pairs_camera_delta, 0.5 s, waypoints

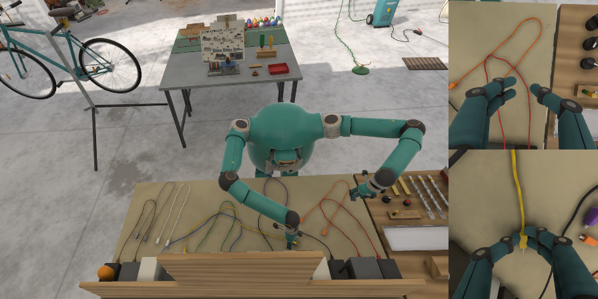R 322 437 1147, 21 65 73, 39 -74 55, 6, tips 0 -13 145, 12 10 147, -12 12 147. L 631 223 1128, 5 49 87, 100 -2 -4, 22, tips 0 20 145, 12 -19 146, -12 -19 146. Base. Camera 2038, -10 -67 -74

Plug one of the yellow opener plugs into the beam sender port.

R: position x=-4 y=-18 z=-20 rotation rx=+0.4 ry=+1.8 rz=+2.0 grip=-6 thumb thumb_x=+0 thumb_y=+21 thumb_z=-10 index index_x=+0 index_y=-16 index_z=-7 middle middle_x=+0 middle_y=-16 middle_z=-7 | L: position x=+0 y=+0 z=+0 thumb thumb_x=+0 thumb_y=+0 thumb_z=+0 index index_x=+0 index_y=+0 index_z=+0 middle middle_x=+0 middle_y=+0 middle_z=+0 | base forward=+0 left=+0 turn_left=+0.0
